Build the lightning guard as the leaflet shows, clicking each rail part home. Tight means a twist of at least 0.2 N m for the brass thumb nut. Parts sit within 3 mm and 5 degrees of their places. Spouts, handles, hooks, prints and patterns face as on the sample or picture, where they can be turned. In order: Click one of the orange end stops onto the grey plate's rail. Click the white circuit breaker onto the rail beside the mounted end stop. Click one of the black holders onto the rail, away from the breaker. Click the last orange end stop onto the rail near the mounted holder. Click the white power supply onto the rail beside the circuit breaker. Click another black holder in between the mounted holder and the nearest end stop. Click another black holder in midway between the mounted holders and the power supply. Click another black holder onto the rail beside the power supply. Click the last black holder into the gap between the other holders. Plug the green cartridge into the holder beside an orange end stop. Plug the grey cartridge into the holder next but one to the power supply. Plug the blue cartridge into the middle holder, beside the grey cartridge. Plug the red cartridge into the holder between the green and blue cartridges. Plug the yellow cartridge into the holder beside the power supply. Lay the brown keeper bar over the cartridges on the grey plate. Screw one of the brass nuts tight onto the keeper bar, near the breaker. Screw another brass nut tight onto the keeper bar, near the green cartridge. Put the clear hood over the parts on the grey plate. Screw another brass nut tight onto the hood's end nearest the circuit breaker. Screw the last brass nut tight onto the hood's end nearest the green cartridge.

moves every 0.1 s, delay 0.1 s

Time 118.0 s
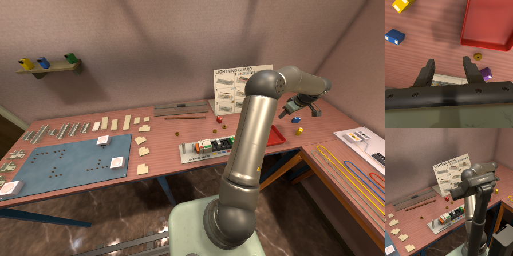C548 R633628391505595529407515466051e549550335 E488549

R551502519506517505500e545534508
R551503519506517505500e547536503
R549504518505517505500e550540499
R545509518505516505500
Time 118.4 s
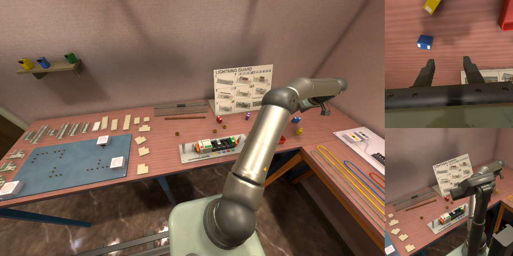C548 R656630399505594535401509491051e569566339 E488549

R538514516506515505500
R525516511505512504500
R513515507503508503500
R504509505502504501500
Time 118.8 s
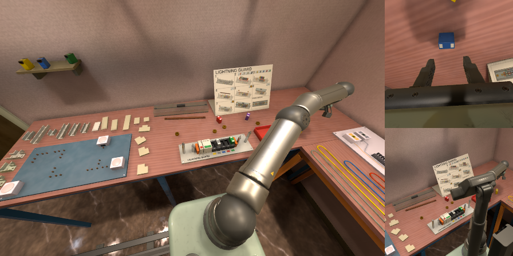C548 R670636405506592540401501512051e588583335 E488549

hold
hold
hold
R501512500
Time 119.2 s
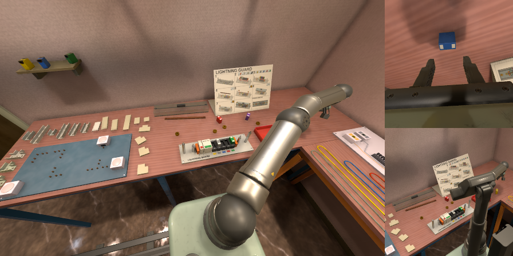C548 R670637405506591541401501514051e589585335 E488549

R502525500499500500500
R501530500
R501527500
R500519500
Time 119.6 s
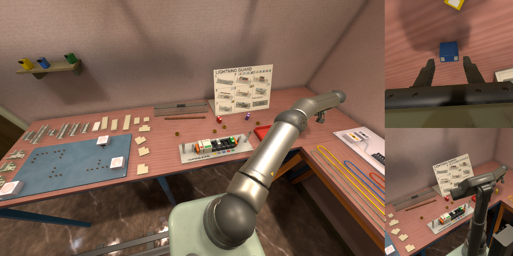C548 R671647405506592540401501514051e589588336 E488549

R501512500
R499505500
hold
R500500500
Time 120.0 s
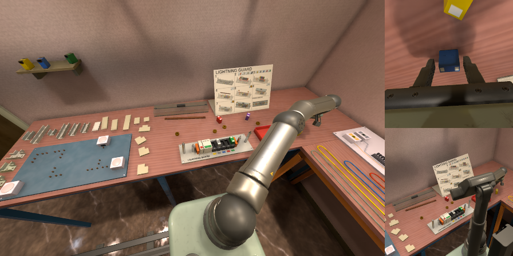C548 R671652405506592540401501514051e589590337 E488549

R501500500500501500460
R500500499500501500460
R500500500500500500460
R500500500500500500490
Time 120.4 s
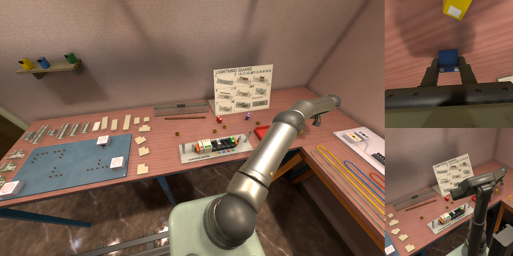C548 R671652405507592540401501515035e589590337 E488549

R500500500500500500490
R500500500500500500490
hold
hold
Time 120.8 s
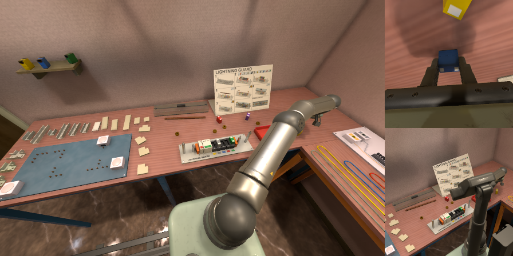C548 R671652405507592540401501515034e589590337 E488549

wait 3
R499490499500498500500
R496479497499495499500
R488469493497490499500e491483501
R478466490495485498500
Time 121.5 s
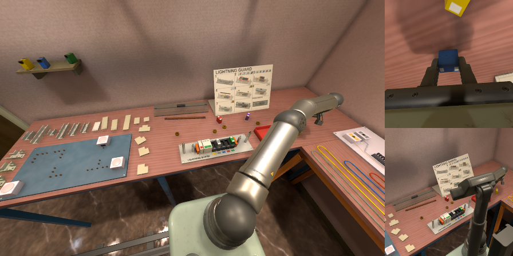C548 R670648405506592540401501511034e589587337 E488549

R466472487494483498500
R455481483495482498500
R449488482495481498500
R447490480495481499500
